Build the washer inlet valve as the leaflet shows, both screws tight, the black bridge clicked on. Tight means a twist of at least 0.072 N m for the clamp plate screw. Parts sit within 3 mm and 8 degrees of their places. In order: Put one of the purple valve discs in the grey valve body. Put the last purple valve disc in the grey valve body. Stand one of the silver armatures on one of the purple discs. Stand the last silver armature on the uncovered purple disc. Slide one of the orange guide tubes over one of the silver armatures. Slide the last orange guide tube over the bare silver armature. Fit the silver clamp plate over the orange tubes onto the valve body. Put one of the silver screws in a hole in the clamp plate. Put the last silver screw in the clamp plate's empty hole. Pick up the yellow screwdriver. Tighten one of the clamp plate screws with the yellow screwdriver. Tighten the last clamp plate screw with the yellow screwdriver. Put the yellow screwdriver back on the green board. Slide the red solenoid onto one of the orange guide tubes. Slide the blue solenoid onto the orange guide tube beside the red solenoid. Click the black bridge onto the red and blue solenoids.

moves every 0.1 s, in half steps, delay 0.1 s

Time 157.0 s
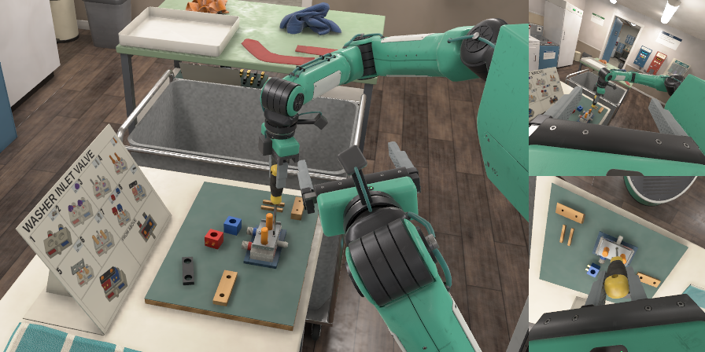C535 R516702533500600499519499402031e571656608 L532609418491507599597478510110e591680358

R502500498500602500500
R502500498500602500500
R502500498500602502500
R502500498500602502500
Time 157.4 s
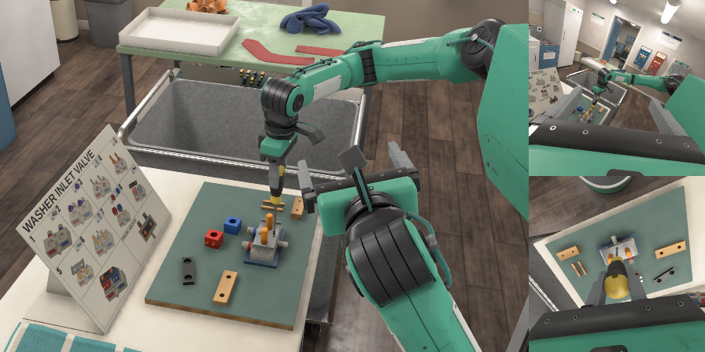C535 R516702532500600500446500416031e572660607 L532609418491507599597478510110e591680358

R502500500500602502500
R502500500500594502500
R502500500500560500500
hold
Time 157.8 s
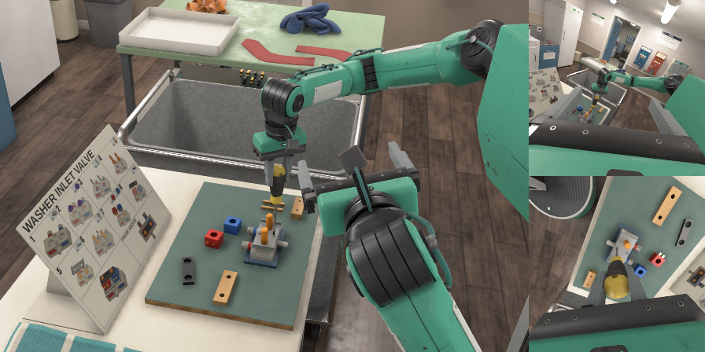C535 R516702532500600500406500465031e573665605 L532609418491507599597478510110e591680358

hold
hold
R502494500
R502488500500492500500
R502488500500452500500
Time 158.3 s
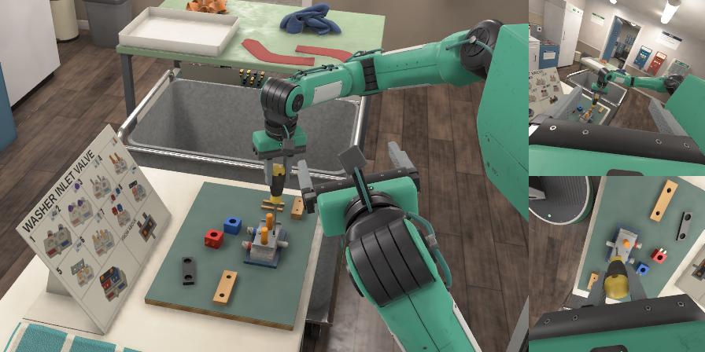C535 R516701532500600500407500464031e573664605 L532609418491507599597478510110e591680358

R504494498500408500500
R504496498500390500500e492470514
R504496500500386500500
R502496500498386500500
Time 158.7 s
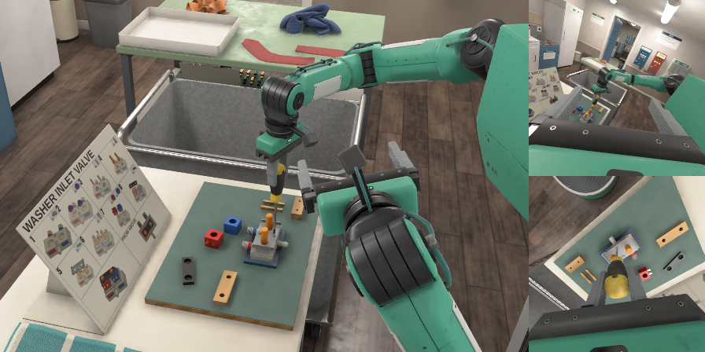C535 R516701532500600500458499409031e571658607 L532609418491507599597478510110e591680358

R502498500498386500500
R502498500500386500500
R502496500500386502500
R502496500500386502500
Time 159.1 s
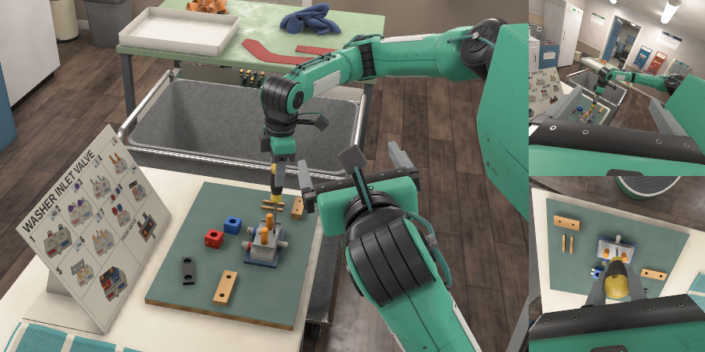C535 R516701532500600499541499409031e570654609 L532609418491507599597478510110e591680358

R502498500500384500500
R502498500500384500500
R502498500500386500500
R502496500500386502500
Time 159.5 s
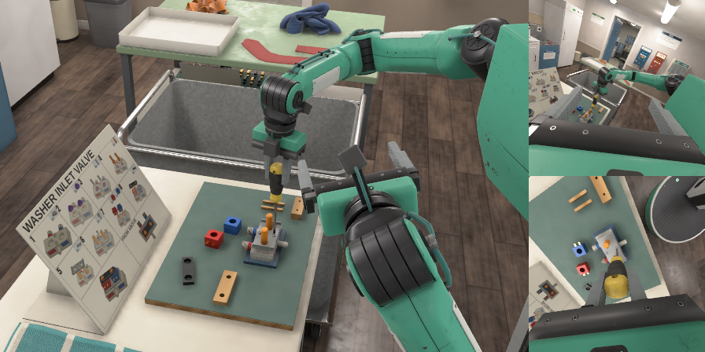C535 R516701533500600499596499473031e570651610 L532609418491507599597478510110e591680358

R502496500500384502500
R502496500500384500500
R502498498500386500500
R502498498500386502500
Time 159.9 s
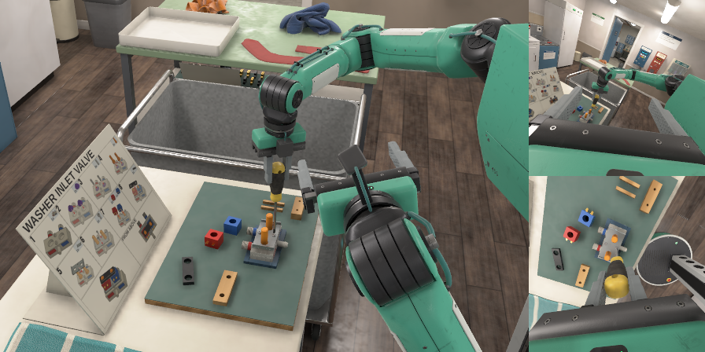C535 R516701533501600499588500547031e569649610 L532609418491507599597478510110e591680358

R502498498500384502500
R502498498500384500500
R504498498500386500500
R502496500500386500500
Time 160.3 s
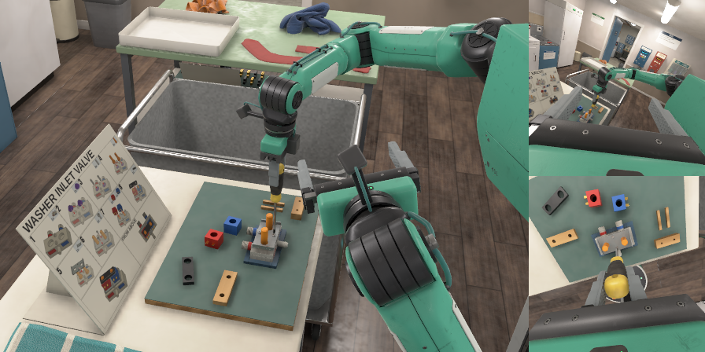C535 R515701532501600499511501599031e568647610 L532609418491507599597478510110e591680358

R502498500500392500500e492486500
R502500498500432502500
R504504498
R504506500500506500500
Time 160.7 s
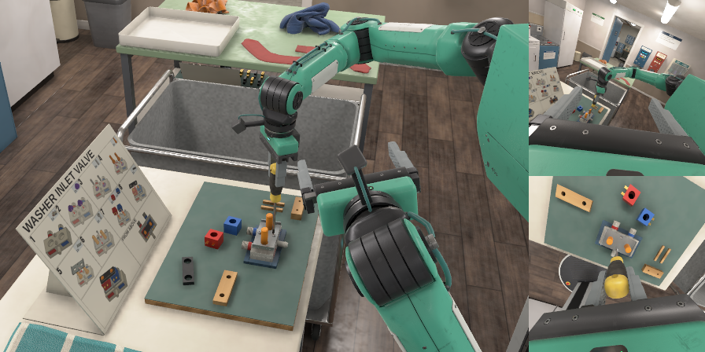C535 R516702532500600500461500592031e568645611 L532609418491507599597478510110e591680358

R502504500500526500500
R502502500500562500500
R502500500500594500500
R502500500500610500500
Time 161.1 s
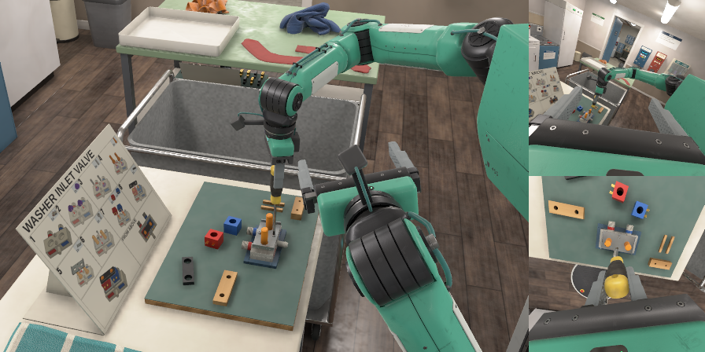C535 R516702533500600499503501600031e568646611 L532609418491507599597478510110e591680358

R502500500502612500500
R504500500502612500500
R504500500500612500500
R504500500500614500500
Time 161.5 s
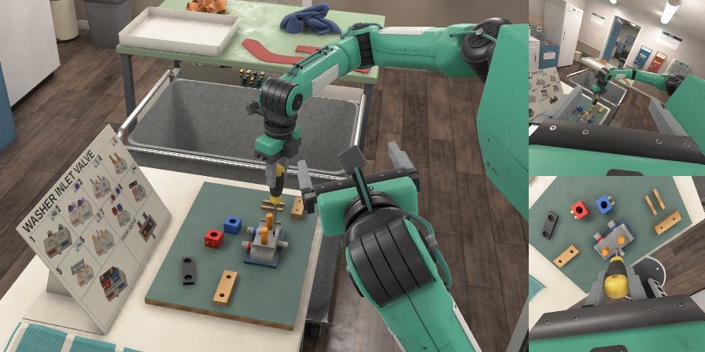C535 R516702533500600499577501564031e569648610 L532609418491507599597478510110e591680358

R504500500500614500500
R502500500500612500500
R502502498500612500500
R502502498500612500500
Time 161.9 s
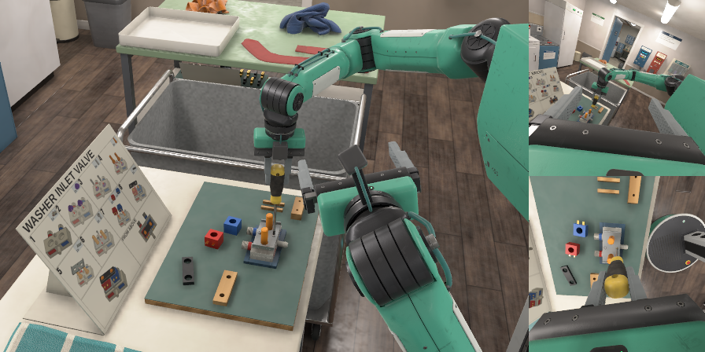C535 R516702533500600499599500484031e570651610 L532609418491507599597478510110e591680358

R504502498500612500500
R504502498500614500500
R502502498500614500500
R502502498498612500500
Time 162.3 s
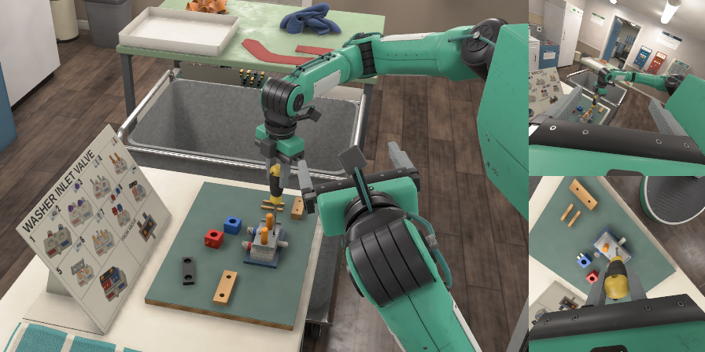C535 R516702532500600499553500415031e571655609 L532609418491507599597478510110e591680358

R502502500498612500500
R504502498500612500500
R502502498500612500500
R502502498500612500500e502518490
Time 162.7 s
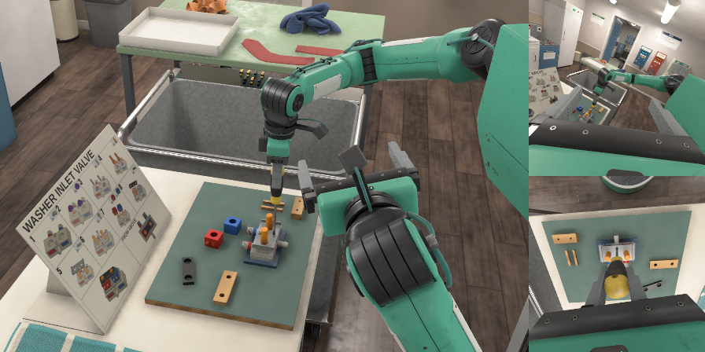C535 R516702532500600499471499404031e572659607 L532609418491507599597478510110e591680358

R502502498500612500500
R502502498500612502500
R502502500500606502500
R502502500500566500500
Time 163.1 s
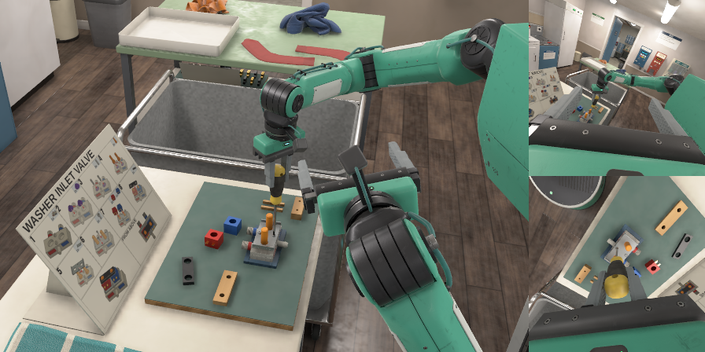C535 R516702532500600500414500448031e572662605 L532609418491507599597478510110e591680358

R502502500500524500500
hold
hold
R504494500
R502490500500490500500
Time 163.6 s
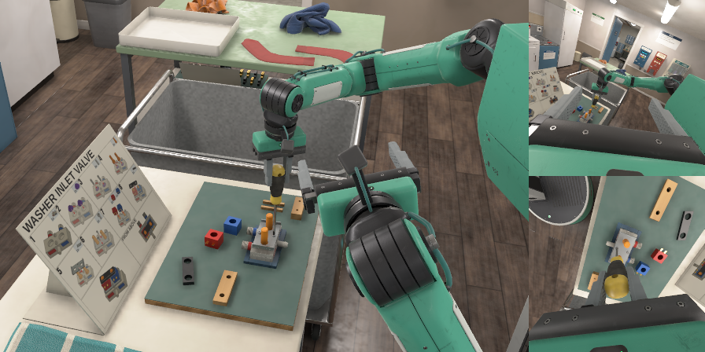C535 R516702532500600499406500467031e573665605 L532609418491507599597478510110e591680358

R502488500500450500500
R504492498500408500500
R504496498500390500500
R502496500500386500500
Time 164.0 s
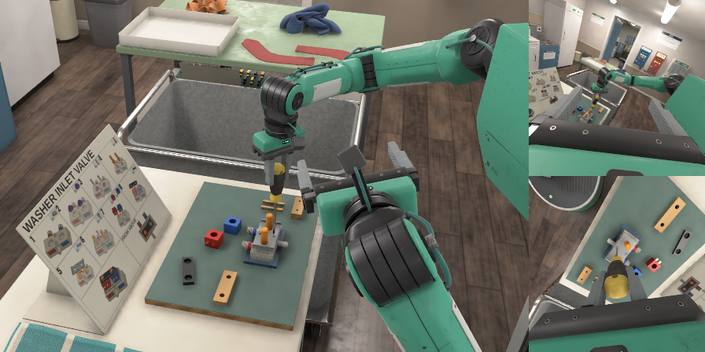C535 R516701532500600500431500428031e572661606 L532609418491507599597478510110e591680358

R502498500498384500500
R502498500498386500500
R502498500500386502500
R504496500500384502500
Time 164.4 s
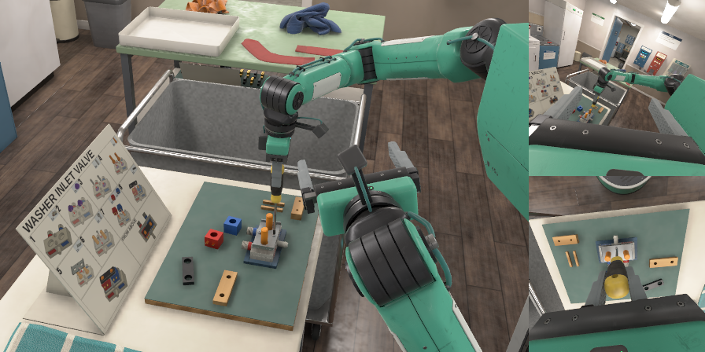C535 R516701533500600499510499401031e571656608 L532609418491507599597478510110e591680358

R504496500500386500500
R502496500500386500500
R502498500500384500500
R502498500500384502500
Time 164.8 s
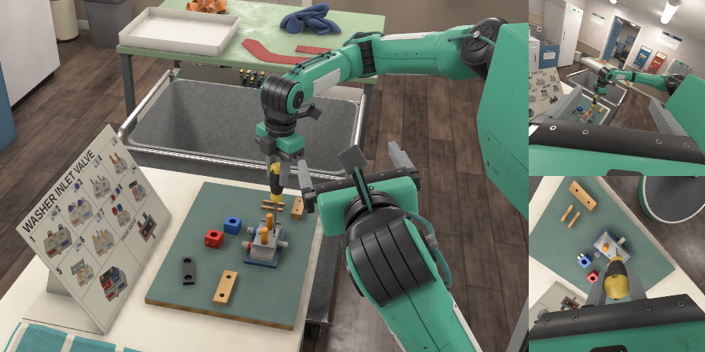C535 R516701533500600499583499444031e570652609 L532609418491507599597478510110e591680358

R502498500500386502500
R502496500500386500500
R502496498500386500500
R502498498500386502500
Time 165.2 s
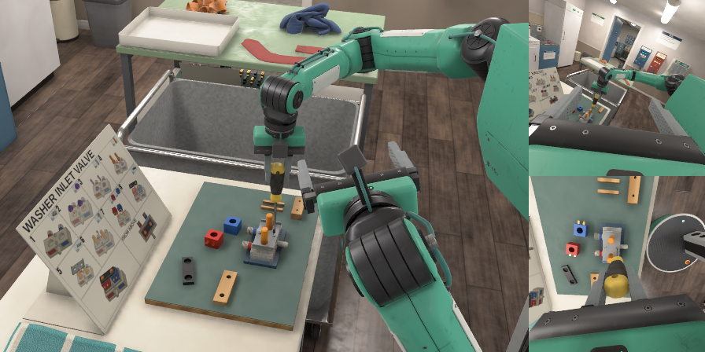C535 R516701533501600499597500526031e569650610 L532609418491507599597478510110e591680358

R502498498500384502500
R502498500500384500500
R502496500500386500500
R502496498500386502500
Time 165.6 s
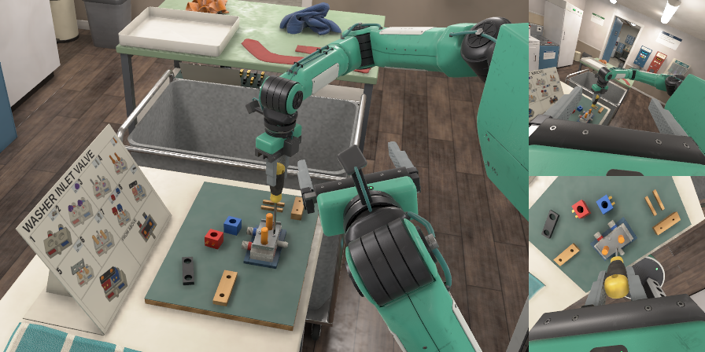C535 R516701533501600499542501591031e568647610 L532609418491507599597478510110e591680358

R502498498500384502500
R502498498500392500500e492488500
R504502500500434500500
R504504500
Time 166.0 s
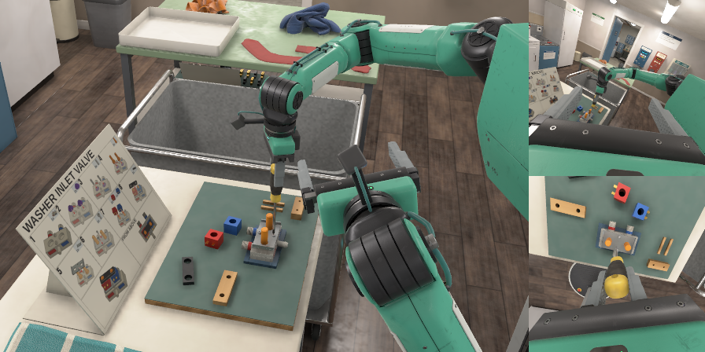C535 R515701532500600499464501593031e568645611 L532609418491507599597478510110e591680358

R504506498500506500500
R502504498500524500500
R502502500500560500500
R502502500500596500500
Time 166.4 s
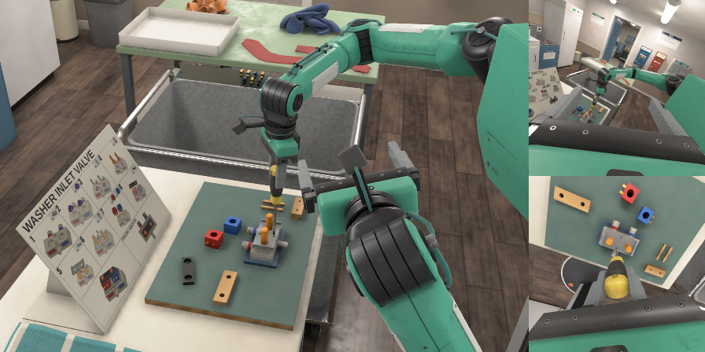C535 R516702532500600499474501597031e568646611 L532609418491507599597478510110e591680358

R502502500502610500500
R502502500500612500500
R502502500500614500500
R504502500500616500500
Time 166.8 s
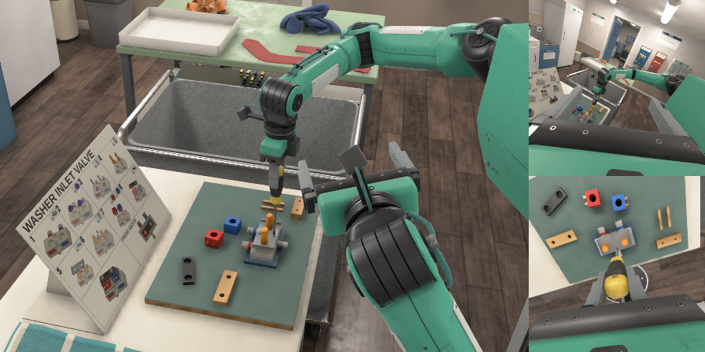C535 R516702533500600499552501585031e569648610 L532609418491507599597478510110e591680358

R504502500500614500500
R504502500500614500500
R502502498500614500500
R502502498500614500500
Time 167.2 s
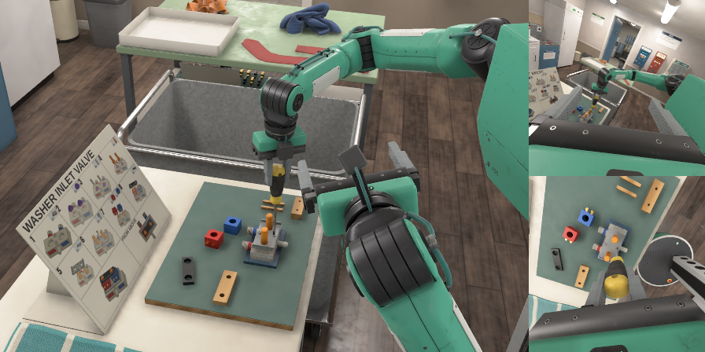C535 R516702533500600499599500516031e570651610 L532609418491507599597478510110e591680358

R502502500500614500500
R502502500500614500500
R504502500500614500500e500514494
R504502498500614500500
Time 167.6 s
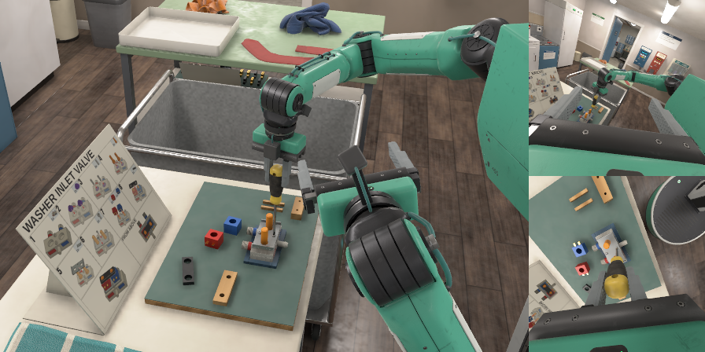C535 R516702533500600499577499437031e570654609 L532609418491507599597478510110e591680358

R502502498500614500500
R502502498500614500500
R502502500500614500500
R504502498500614502500
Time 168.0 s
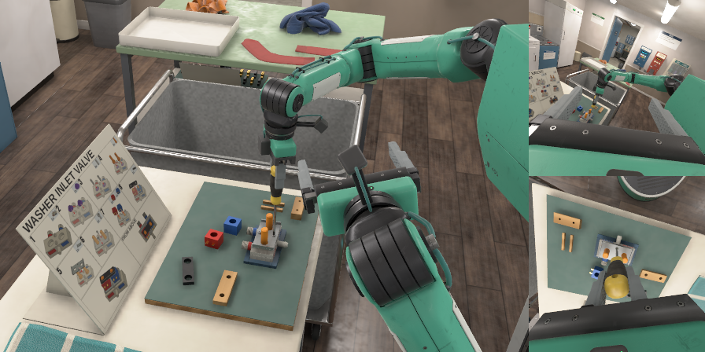C535 R516702532500600499503499400031e571658607 L532609418491507599597478510110e591680358

R504502498500614502500
R502502500500614500500
R502502500498614500500
R502502500500606500500
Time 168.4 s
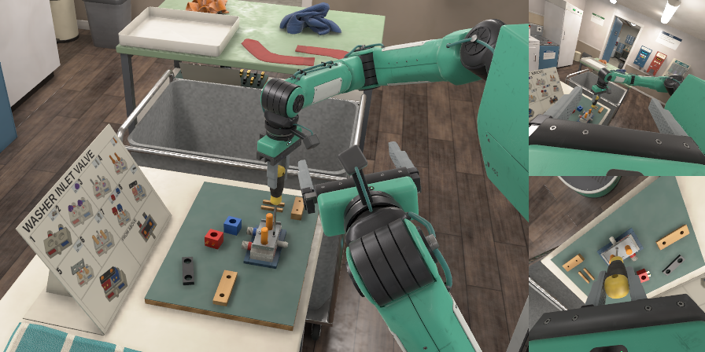C535 R516702532500600500427500432031e573663605 L532609418491507599597478510110e591680358

R502502498500568500500
hold
hold
hold
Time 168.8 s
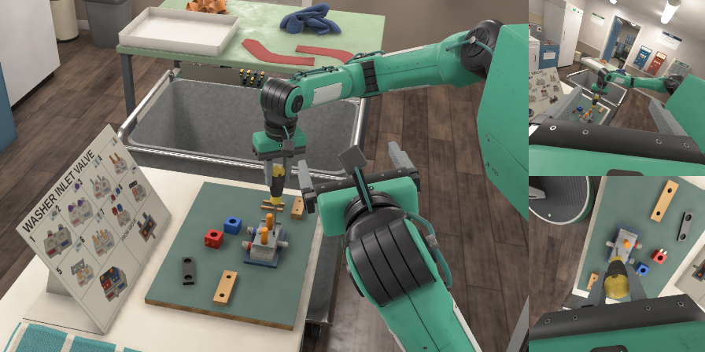C535 R516702532500600500406500466031e573666604 L532609418491507599597478510110e591680358

R502494500500502500500e496490504
R502488500500494500500e490474508
R502488500500452500500e488466514
R504494500500408500500e490470512
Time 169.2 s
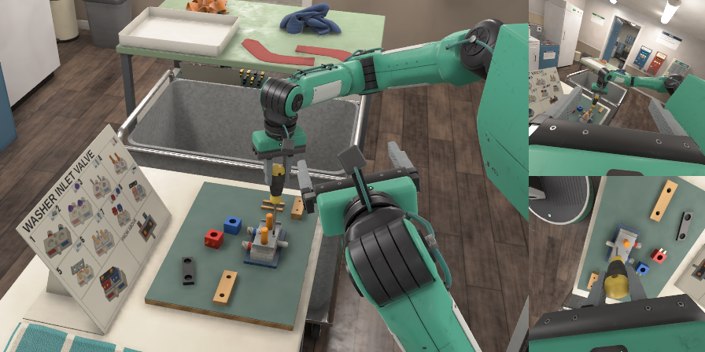C535 R516701532500600500408500460031e572661606 L531609418491507599597478510110e591680358

R504496500500388500500
R504496500498386500500
R502496500498386500500
R502498500500386500500
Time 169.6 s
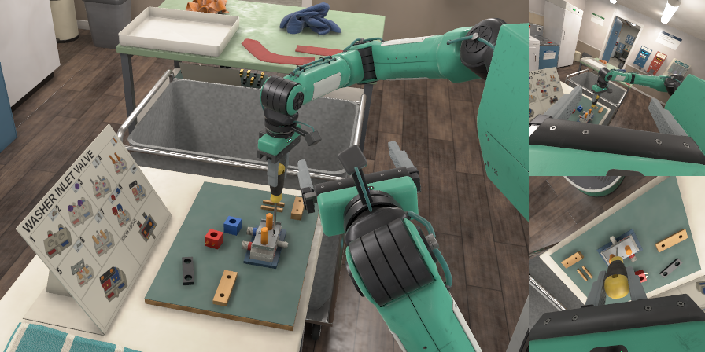C535 R516701533500600499468499405031e571656608 L532609418491507599597478510110e591680358

R502498500500386500500
R502496500500386502500
R502496500500384502500
R502496498500384500500
